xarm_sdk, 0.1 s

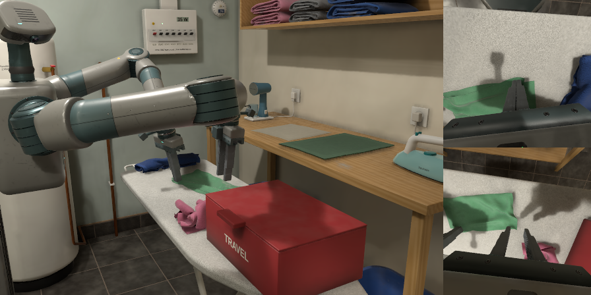R 585 -201 967, -6 9 -99, 0 -100 -9, 37. L 516 36 896, 20 4 -98, -19 98 0, 0. Base. Camera 38 -1261 1369, 44 86 -25, 89 -46 -2
right.set_servo_cartesian([585.3, -201.2, 967.3, -174.7, 3.1, 0.4])
right.set_gripper_position(245)
left.set_servo_cartesian([515.6, 36.0, 896.0, 179.9, 11.7, -169.2])
left.set_gripper_position(0)
base.move(0.0, 0.0, 0.0)

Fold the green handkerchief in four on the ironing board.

right.set_servo_cartesian([585.3, -201.2, 967.2, -174.7, 3.1, 0.4])
left.set_servo_cartesian([515.9, 35.8, 894.2, 179.9, 11.7, -169.2])
left.set_gripper_position(33)
base.move(0.0, 0.1, 0.0)
